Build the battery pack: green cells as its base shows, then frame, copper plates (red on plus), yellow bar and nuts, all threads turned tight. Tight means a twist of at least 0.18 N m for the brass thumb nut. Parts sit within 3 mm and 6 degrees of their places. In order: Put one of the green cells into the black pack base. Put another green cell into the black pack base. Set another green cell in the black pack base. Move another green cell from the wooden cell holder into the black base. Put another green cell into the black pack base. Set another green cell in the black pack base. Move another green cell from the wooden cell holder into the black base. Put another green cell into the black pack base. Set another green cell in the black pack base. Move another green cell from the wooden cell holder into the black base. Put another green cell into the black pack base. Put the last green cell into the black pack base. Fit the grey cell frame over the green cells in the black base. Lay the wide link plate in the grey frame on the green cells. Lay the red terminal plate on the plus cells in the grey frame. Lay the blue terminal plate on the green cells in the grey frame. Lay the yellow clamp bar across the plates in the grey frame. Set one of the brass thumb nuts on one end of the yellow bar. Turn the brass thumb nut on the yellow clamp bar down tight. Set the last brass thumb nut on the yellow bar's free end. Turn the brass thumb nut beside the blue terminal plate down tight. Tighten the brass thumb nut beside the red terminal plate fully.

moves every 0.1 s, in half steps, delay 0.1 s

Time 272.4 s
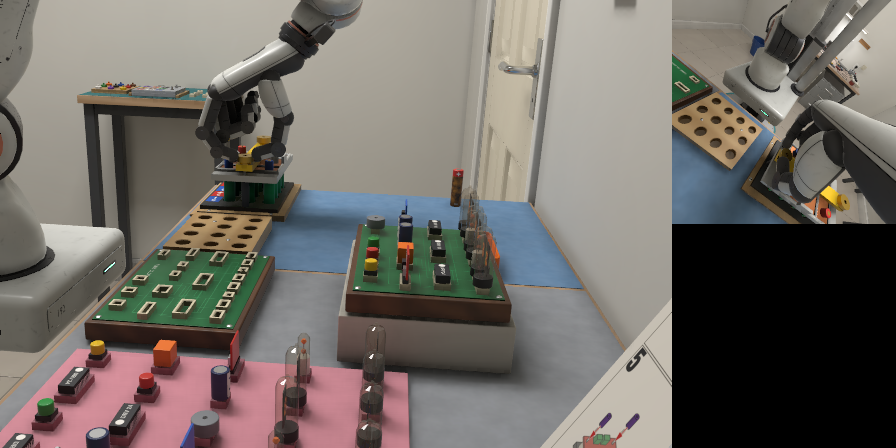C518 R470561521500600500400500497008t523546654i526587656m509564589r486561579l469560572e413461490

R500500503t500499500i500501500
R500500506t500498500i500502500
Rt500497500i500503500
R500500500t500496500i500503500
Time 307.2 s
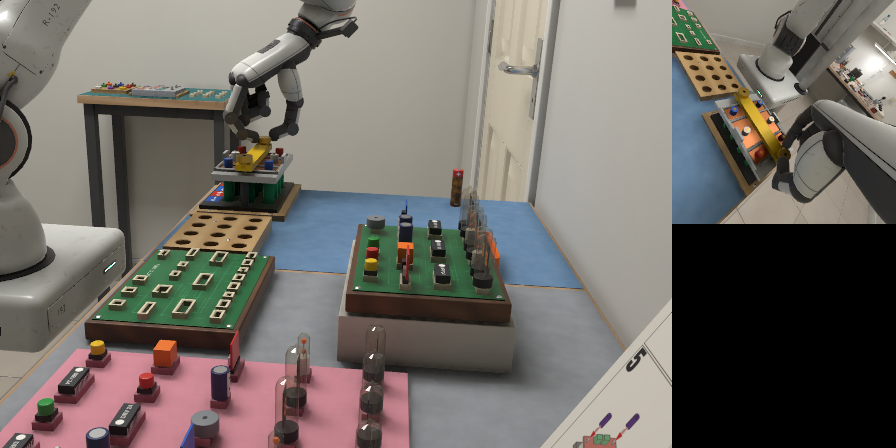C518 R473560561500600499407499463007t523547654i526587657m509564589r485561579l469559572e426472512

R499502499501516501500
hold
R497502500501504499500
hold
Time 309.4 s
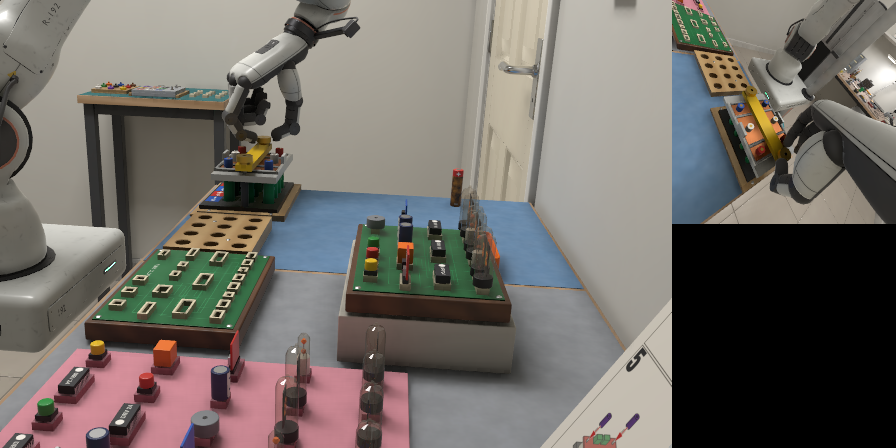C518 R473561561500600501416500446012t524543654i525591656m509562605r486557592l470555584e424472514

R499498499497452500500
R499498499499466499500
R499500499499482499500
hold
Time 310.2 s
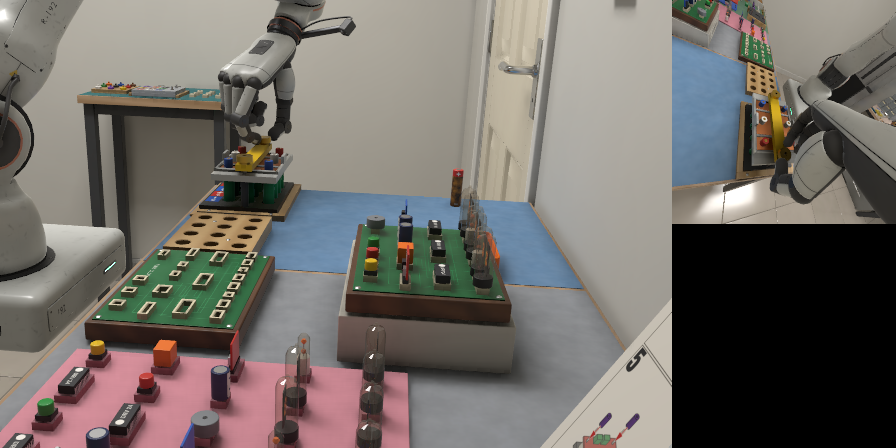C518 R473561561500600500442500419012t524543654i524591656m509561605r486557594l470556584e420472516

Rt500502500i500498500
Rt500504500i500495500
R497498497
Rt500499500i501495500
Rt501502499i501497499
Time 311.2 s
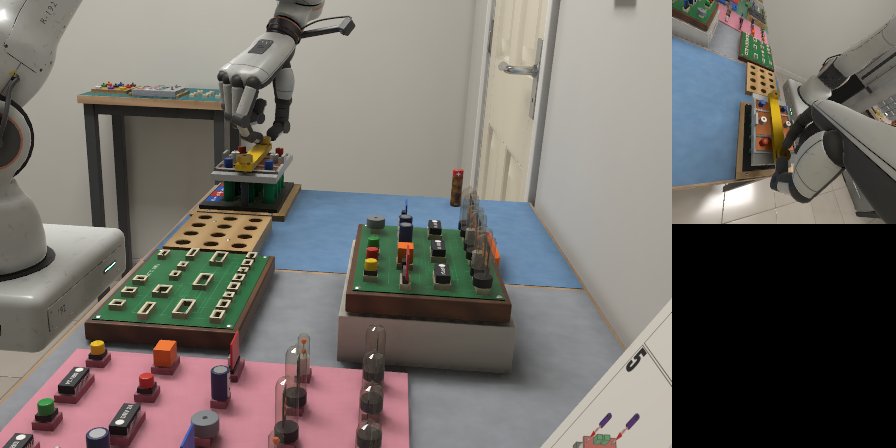C518 R473561561500600500442500419007t525545654i526586656m509561601r486557590l470556581e420471516

Rt501511496i501491496m500500496r500501496l500501497
Rt501510496i501492496m500500496r500501496l500501497
R499500499500504500500t502512495i502490495m500500496r500501496l500501497
R499500499500520500500t501514494i502488494m500500496r500501496l500501497
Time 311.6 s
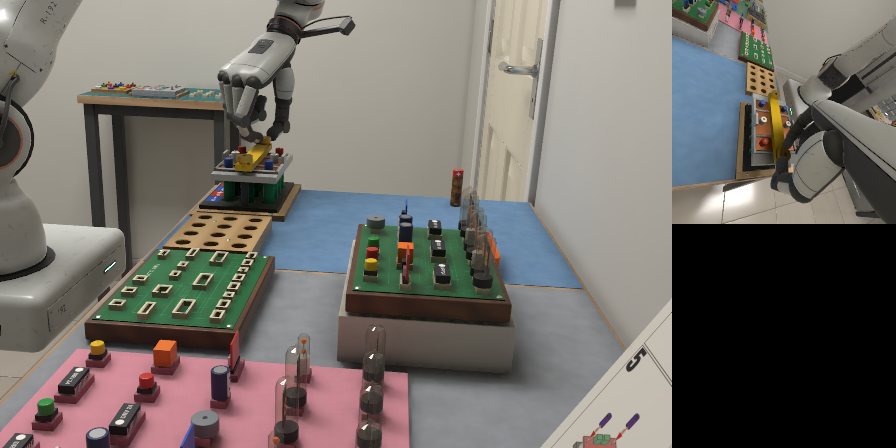C518 R473561561500600500442500419007t524545655i525586656m509561595r486558585l470558576e420471516

R499500499500536500500t502516493i503486493m500501497l500501497
R499500499500540500500t503518492i503484492r499502498
R499500499500536500500t505520491i503482491m500502498r499502498
R499498499500522500500t505519491i502483492m500502498
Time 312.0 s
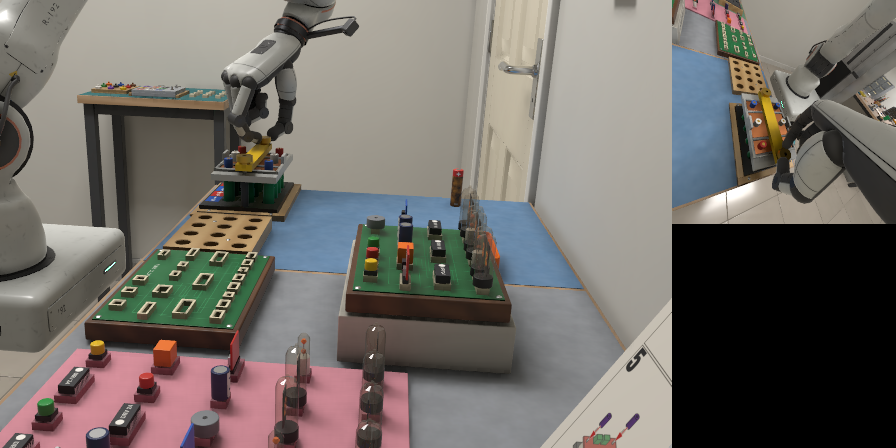C518 R473561561500600500426500433006t522546654i526586656m509562591r486559581l469559573e423472515

Rt506516493i502487494r500502498l500501499
Rt507518492i503485493r500501499
Rt507520491i503483492
R499500499500504500500t507521490i503482491l501499500
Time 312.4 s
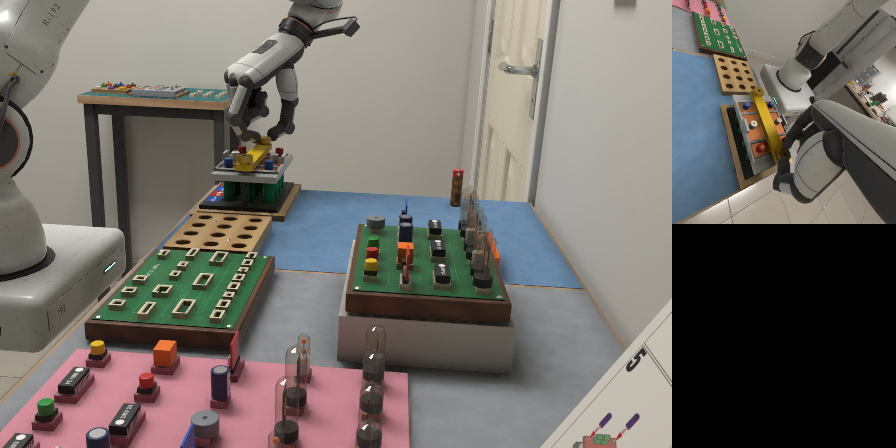C518 R473561561500600500420500440007t521546655i526585656m509564589r486561579l468560572e424472515

R499500499500514500500
R499500499500524500500
R500500500501528501500
R500500500503526500500
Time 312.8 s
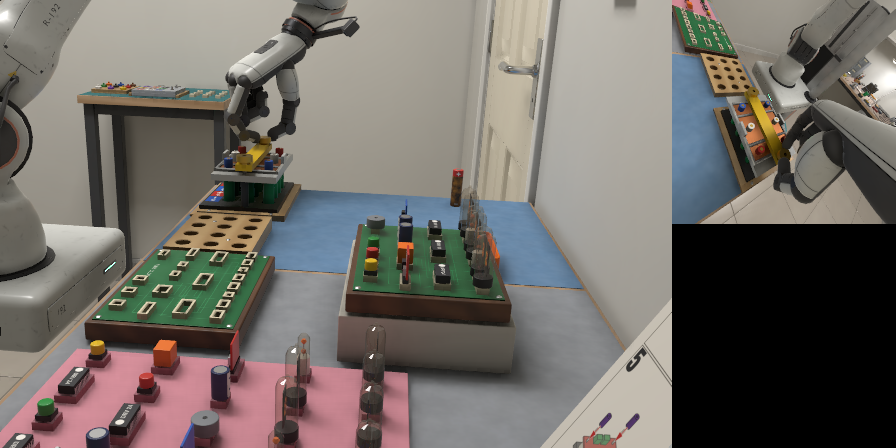C518 R473561561500600499414500450007t520546654i525585656m509564589r486561579l469559572e424473514

R500500500501518499500
hold
Rt510521490
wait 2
R499500501500512500500
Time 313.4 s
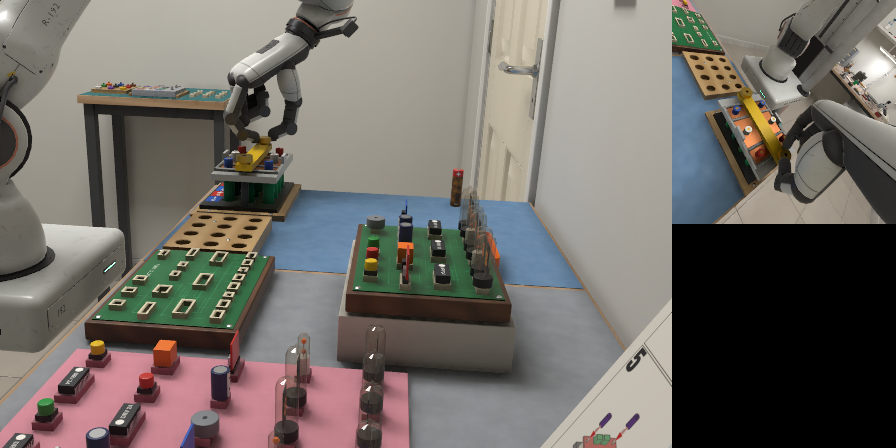C518 R473561560500600500409500458007t519546654i525586656m509564589r486561579l469559572e425472513

R499500501500522500500
R499500501500526500500
R500500500501524499500
R500500500503516500500t511521490i504483491
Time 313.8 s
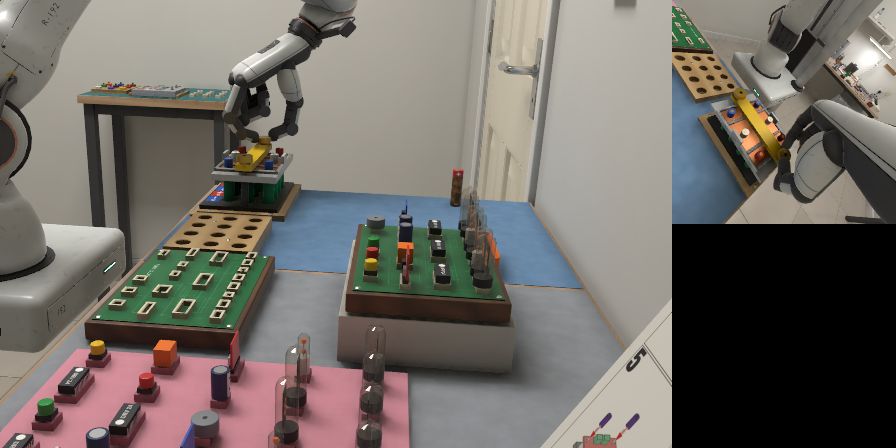C518 R473560561500600499405500470007t520546654i525586656m509564589r486561579l469559572e426472511

hold
hold
hold
R500502497500512500500i500482490
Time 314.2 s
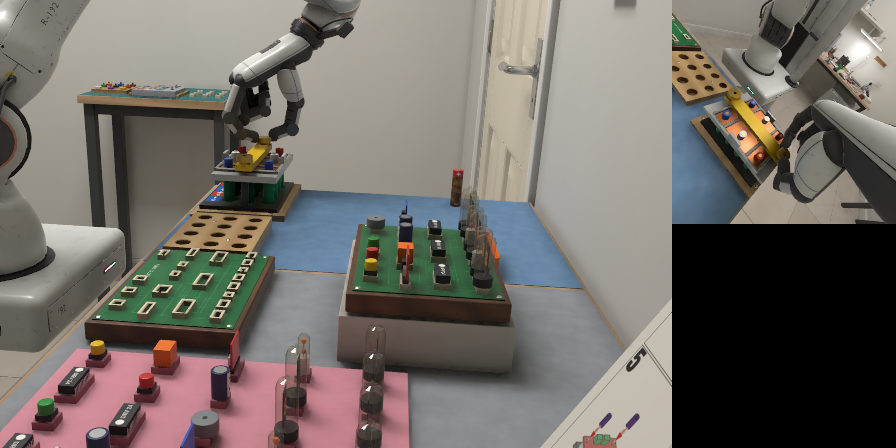C518 R473560561500600500403500474007t521547654i528585656m509564589r486561579l469559572e426472511

R500502497500522500500
R499502499501526499500
R500500500501524499500t511521489i503482491
R500500500500516500500
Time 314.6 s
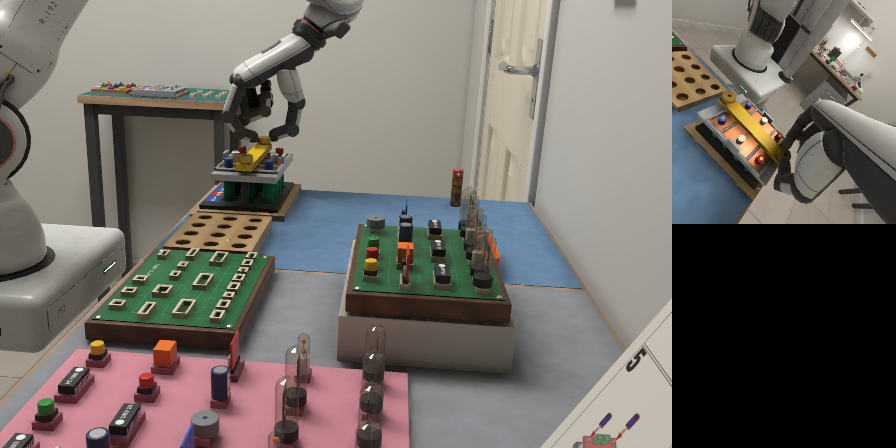C518 R473560561500600500401500487007t519546654i525586656m509564589r486561579l469559572e426471509

hold
Rt513522489i503483491
hold
Rt510517493i502487494
Rt504506498i501495498
Rt500499500i500501500
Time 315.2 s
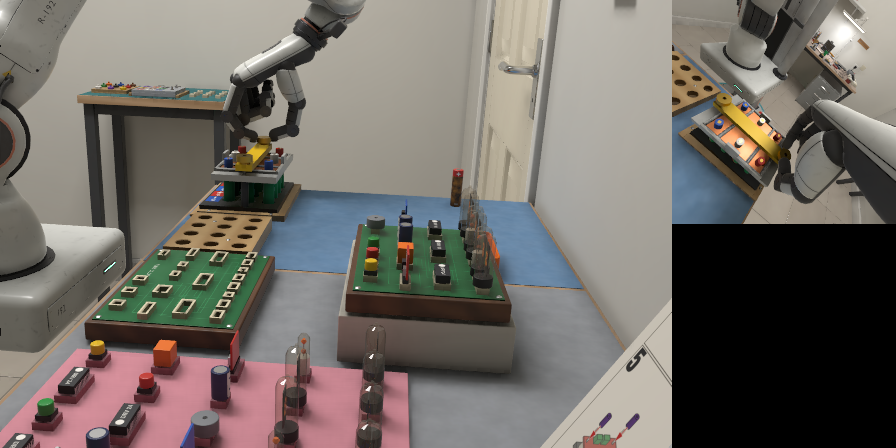C518 R473560561500600499400500490007t520546654i525586657m509564589r486561579l469559572e426471508

Rt500498500
R500500503t500497500i499502500
Rt500497500i499503500
Rt500497500i500504500
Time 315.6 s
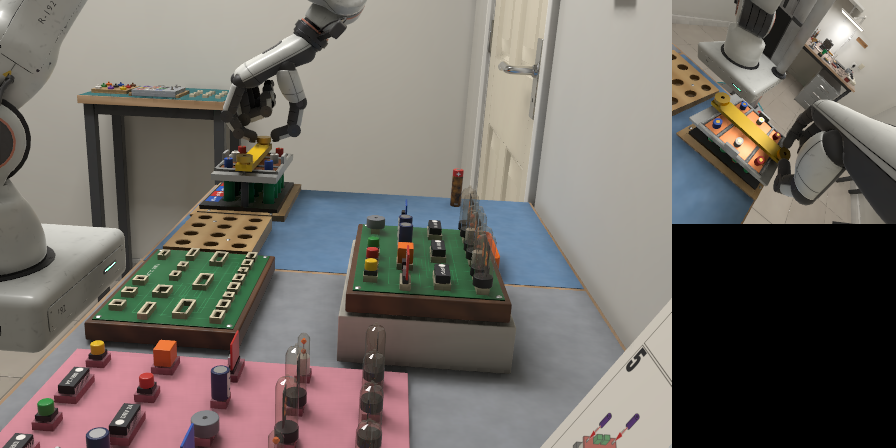C518 R473561561500600499400500492011t519544654i525588657m509564589r486561579l469559572e426471508

Ri500503500
Rt501499500m500499503r500499502l500499502
Rt503500500m500499508l501496504
Rt504500501m500497510r500497509l500499506
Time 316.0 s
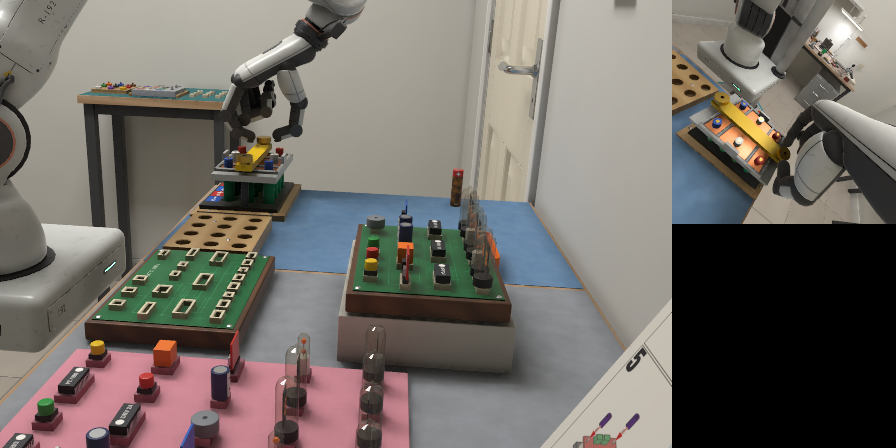C518 R473561561500600500400500492015t520541654i525592657m509563591r486560580l469558573e426471508

Rm500499510r500498506l502497506
Rt502500500m499500508l501499508
R499498496500490500500t501502499i500498499r500499507l501499506
R500500494500470500500t501504498i500496498m500501500r500500504l500501502
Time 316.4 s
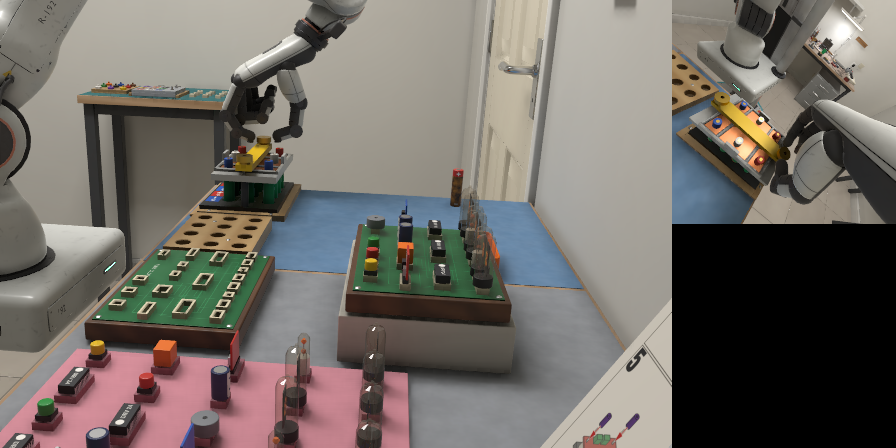C518 R473561561500600500400500491014t524541655i525592657m509562603r486558587l470555582e426471508

R499500496500444500500t501501500i500499500m500500502r500500505l500500502
R497500497500422500500t500502500i500498500m500500499r500501500l501500500
R497498500499404499500t500499501i500501501m500500502r500500502l501500501
R497498500499396499500
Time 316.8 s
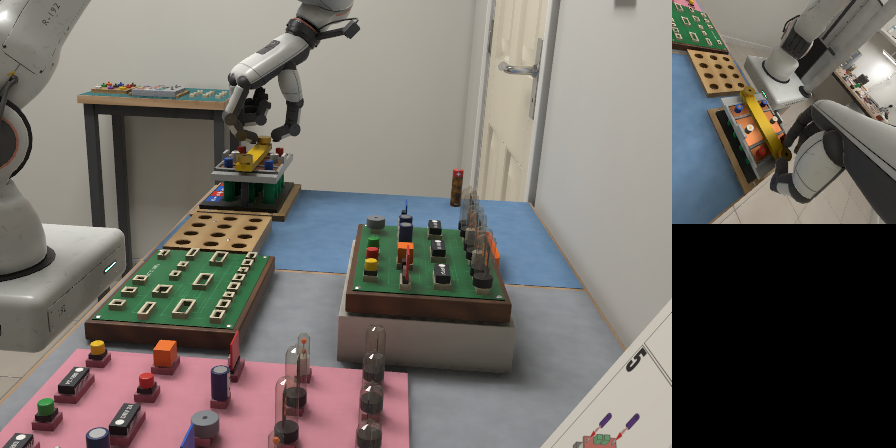C518 R473561561500600501421501439010t524544654i525590656m509562603r486558592l470555584e424472514

R497498500496394499500l500500501
R499498499497390497500
R499498499497390497500
R499496499499392499500
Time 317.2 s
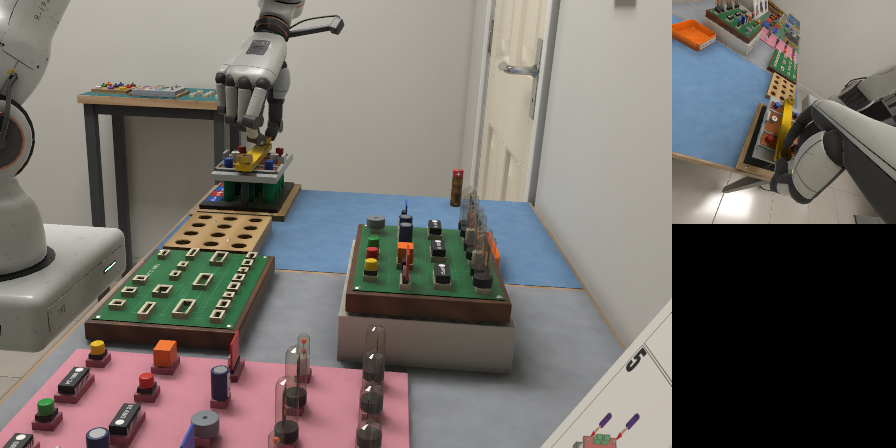C518 R473561560500600501490501401012t524543655i525591657m509562605r486557594l470555585e412467513

R499498499499392499500
R499498499499392499500
R496496499500394497500
R496496499500398497500
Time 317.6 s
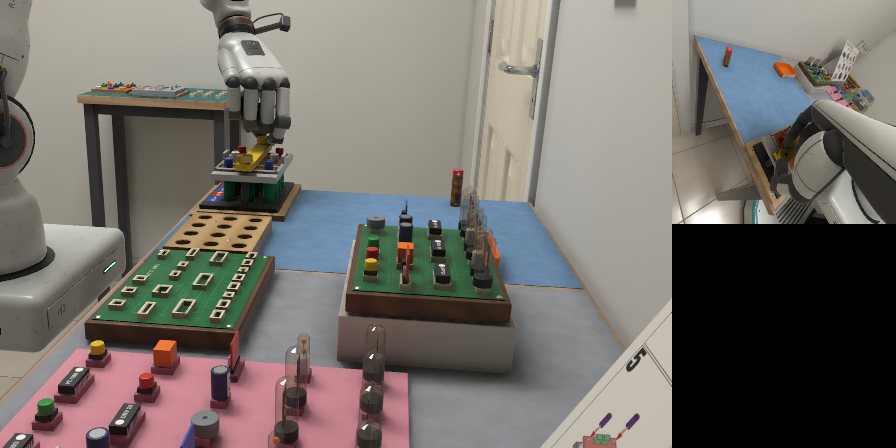C518 R473561560499600500564501424012t524543655i525591657m509562605r486557594l470555585e399459499

R496498499500412497500
R499498499503434497500
R499498499503458497500
R499498499501482499500
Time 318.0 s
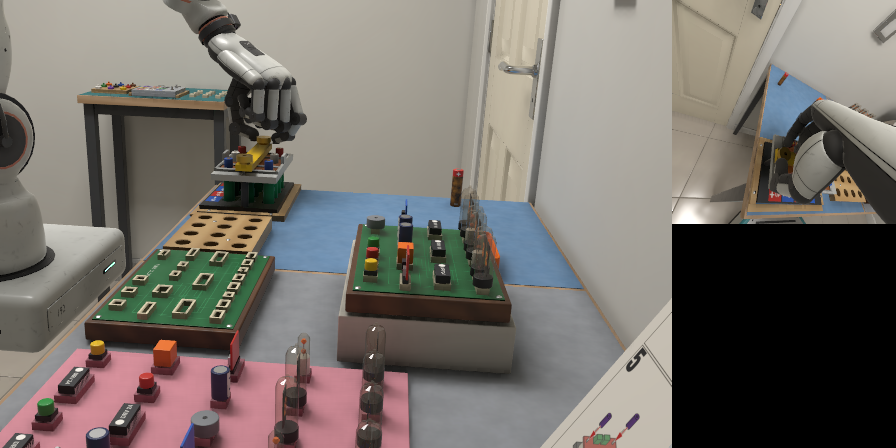C518 R473561560500600499593500463012t524543655i525591657m509562605r486557594l470555585e392456488

hold
hold
hold
Rt500505500i500495500
R500498500
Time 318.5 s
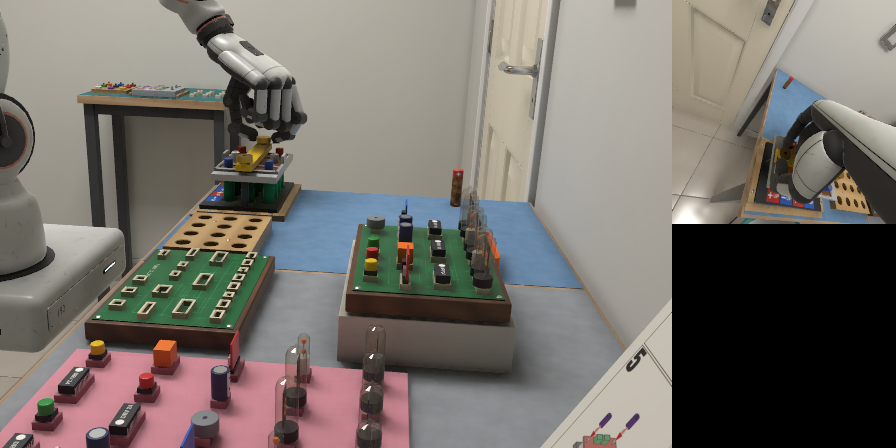C518 R473561560500600500594500467011t524544655i525590657m509562605r486557594l470555585e390456485

Rt500505500i500495500
Rt501502498i501496498
Rt501509495i502489494m500500497r500500497l501501497
R500498500500502500500t502517491i503482490m500500495r500500496
R500498500500518500500t502519491i503481490r500500496l501501496
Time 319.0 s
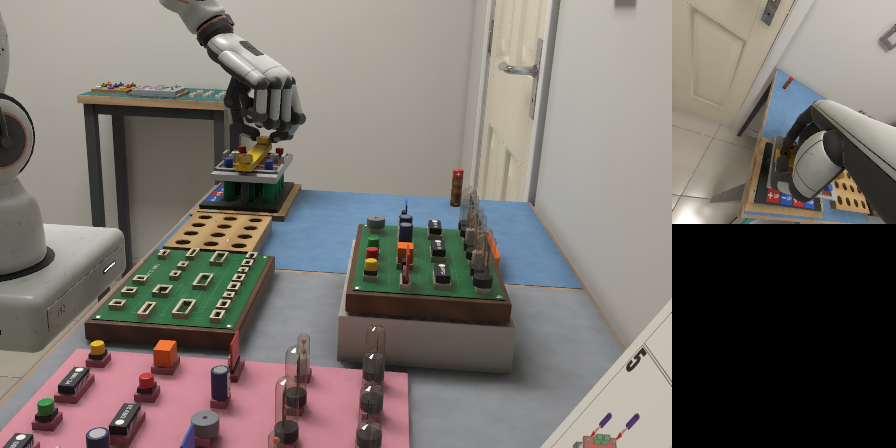C518 R473561561500600500594500467006t524547654i525587656m509562603r486557592l470556583e390456485

R500498500500536500500t503520491i504481490m500500495r500500496l501501496
R500498497500542500500m500500496r500500496
R499498496500538500500m500500496r500500496l500501497
R499498499500522500500m500500496r499501496l500500497
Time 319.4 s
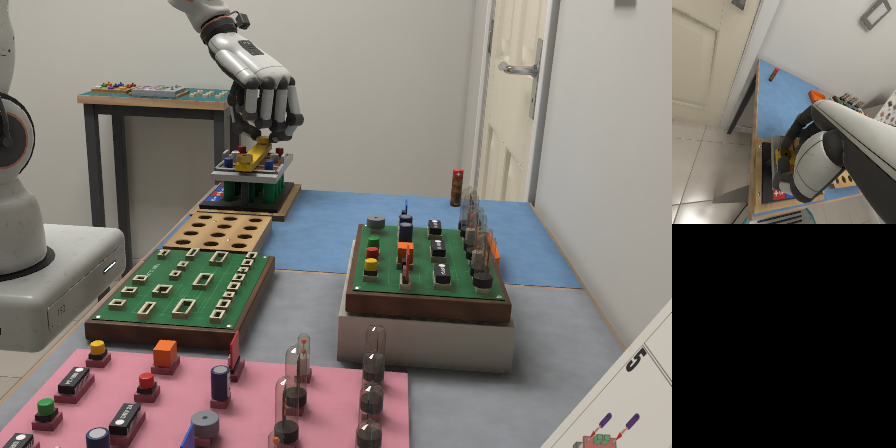C518 R473561561500600500582500442006t521547654i527586656m509562596r486557586l470557578e394457493

Ri502481490m500500496r499501496l500501497
Rm500500496r500501496l500501497
Rt508520491m500501496r500501497l500501497
R499500496500504500500
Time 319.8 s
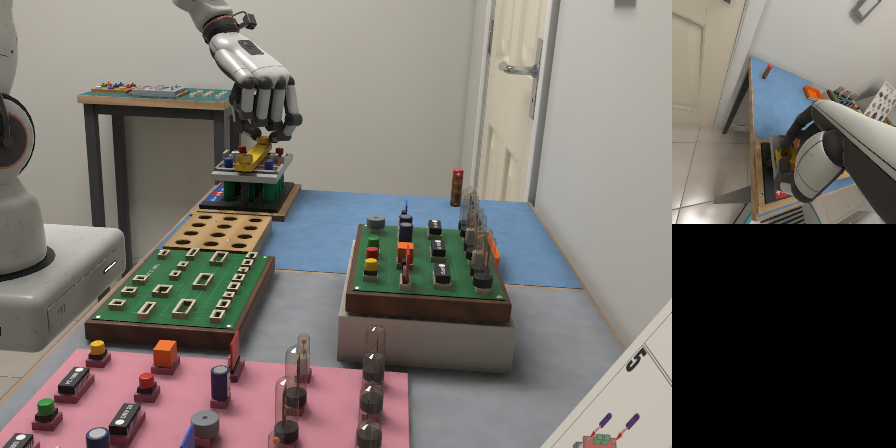C518 R473561561500600500580500440006t520547654i526586657m509562592r486558582l469559574e395457494

R499500496501516501500t509520490m500502498r499502498l500501498
R497500497501526501500
R499500496499530501500
R497500494499528501500
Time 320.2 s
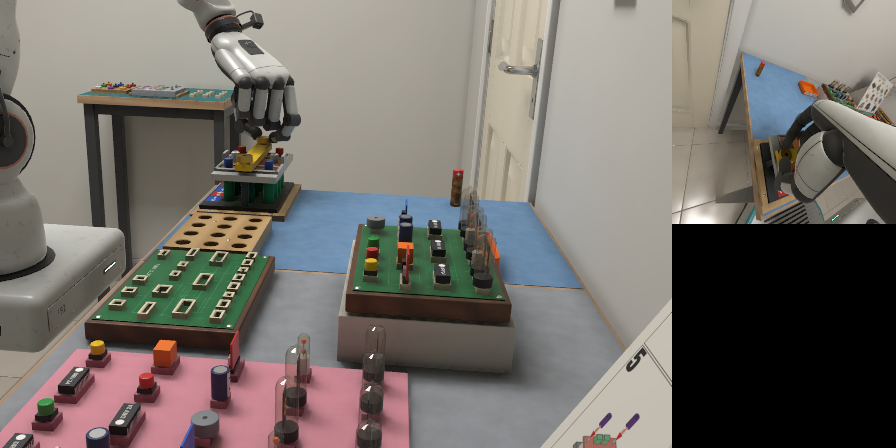C518 R473561561500600500573500432007t519547654i526586657m509564589r485560580l469560572e396458496

R497500494500518500500
hold
Rt511521490r500501499
hold
R497500494500504500500
R497500494500514500500
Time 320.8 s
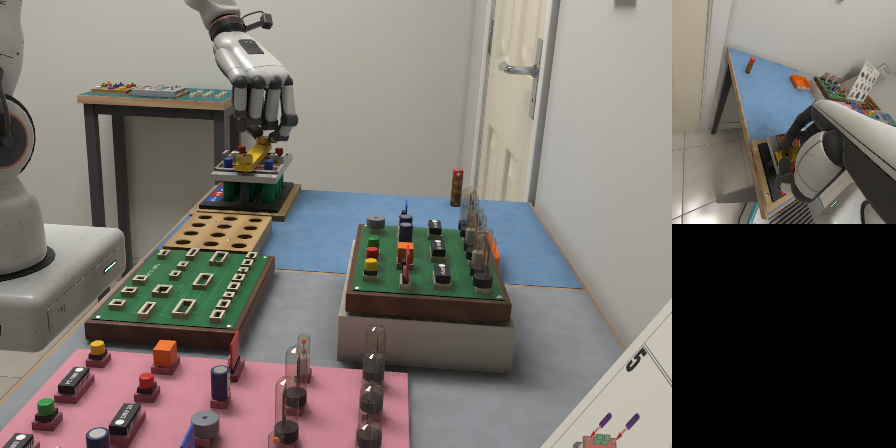C518 R473560561500600500566500425007t519547654i526586657m509564589r486561579l469560572e398459499

R499500496500524500500t512521490
R499500496499526501500
R499500496499522501500
R496500496500516500500
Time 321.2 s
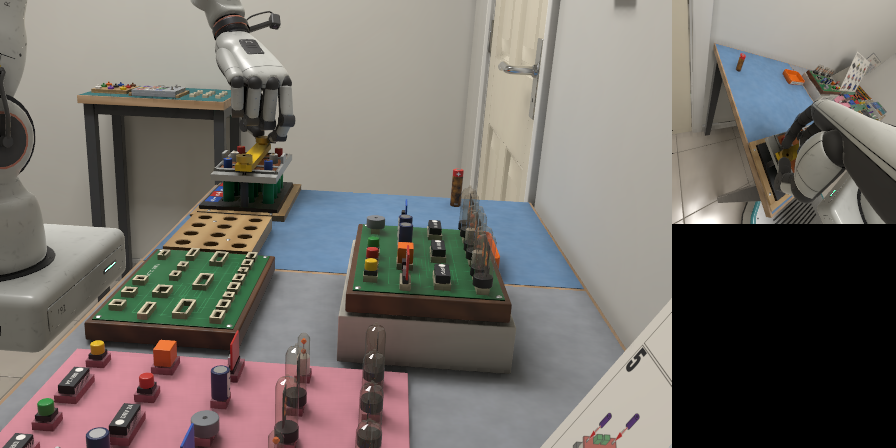C518 R473561561500600500557500418007t520547655i526586657m509564589r486561579l469560572e400460502

R496500496
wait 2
Rt503510495i501491495
R496498496t499500500i500499500
R493498493t500499500i500501500
R490498490t500498500i500502500
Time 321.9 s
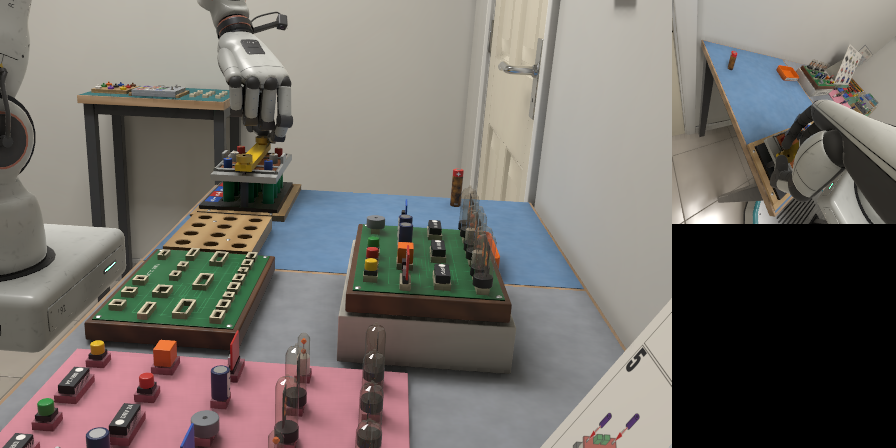C518 R474561561500600500551500414006t526547655i526585657m509564589r486561579l469560572e401461503

Rt500497500i500503500
R496500496t500497500i500503500
Rt499495500i499505499m500498506r500498505l501498504
Rt498496500m500499508l500498504
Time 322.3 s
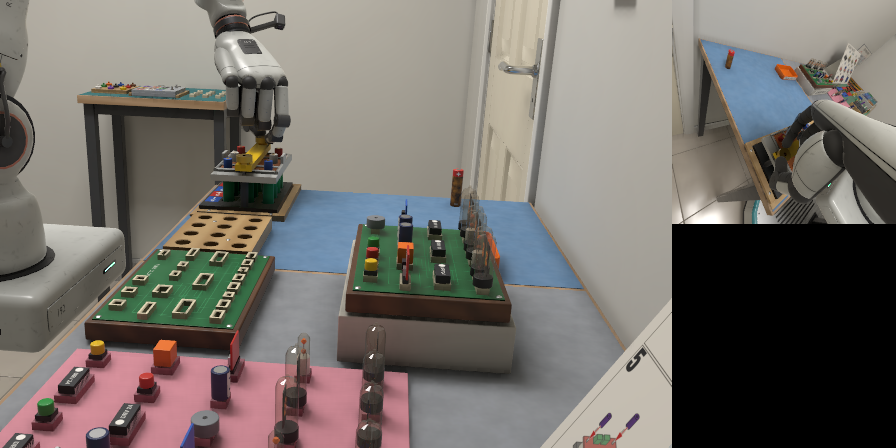C518 R472561560500600500551500414011t526544655i526589657m509564589r486561579l469560572e401460503

Rt499499500i499502500m500500508r500496506l501497508
Rm500500509r500499508l500499505
R500498497500498500500i499498500m500499509r500499509l501498508
R500498497500486500500t499501500r500499504l501500502
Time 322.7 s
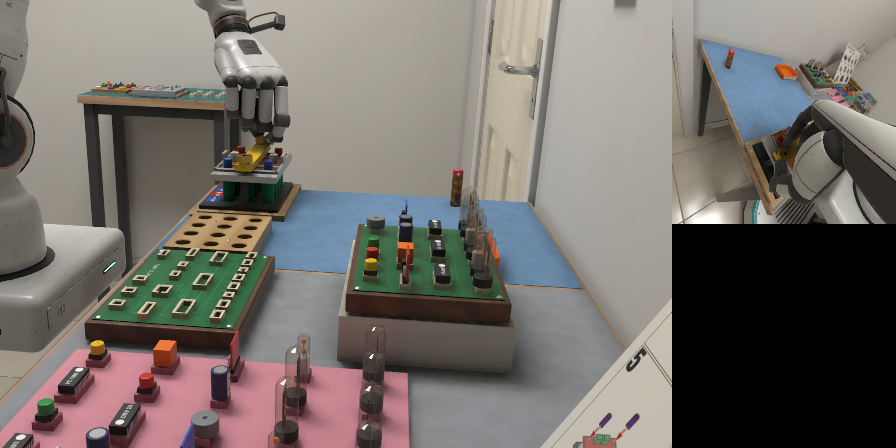C518 R472561560500600500551500414014t525542655i525592657m509562601r486557589l469556580e401460503

R499500499500472500500r500500503l501500502
R499500499500458500500l501500501
R499498499500446500500
R500496497501438499500
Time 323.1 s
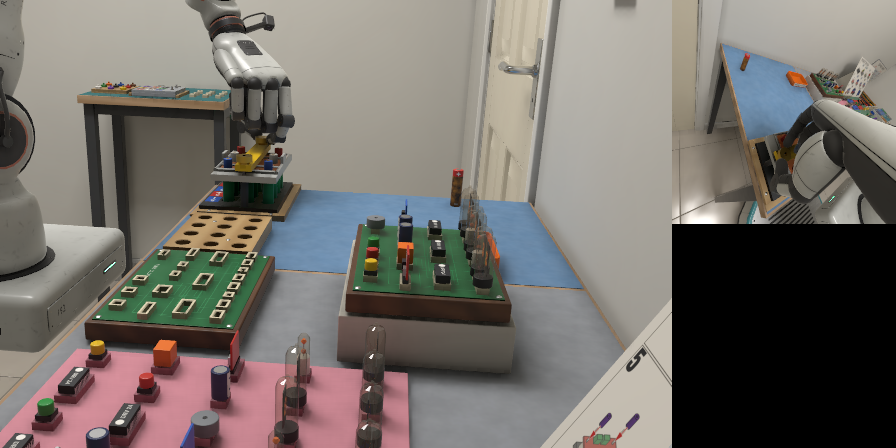C518 R473561560500600499567500425013t524542655i525591656m509562605r486557593l470556583e398459498

R500498497501440499500
R500498497501452499500
R499498499501466499500
R499498499501482499500
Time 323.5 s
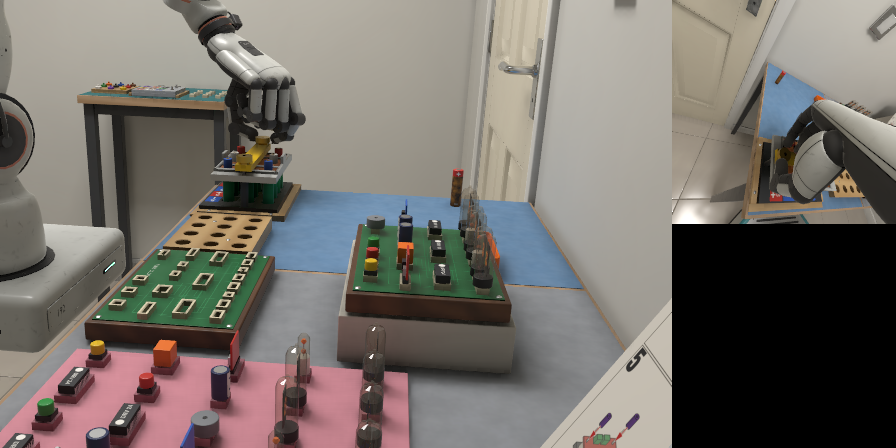C518 R473561560500600499592500460012t524542655i525591656m509562605r486557594l470556584e391456487

hold
hold
Rt500502500i500497500
R497498497501500501500t500504500i500495500
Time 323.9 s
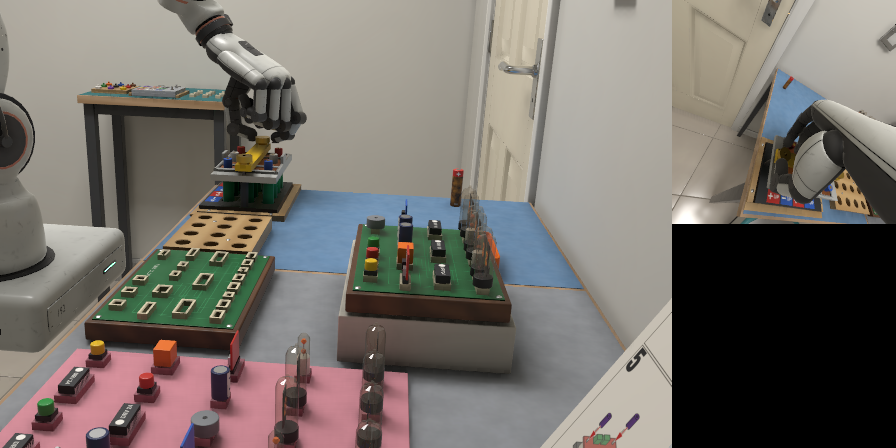C518 R473561560500600500594500467012t524542655i525591656m509562605r486557594l470556584e390456485

Rt500504500
Rt500504500i500499500
Rt501501498i501496498
R500498497500504500500t501509496i502489495m500500496r500501497l500500498
R500498497500520500500t502516492i503482491m500499495r500500496l501500496
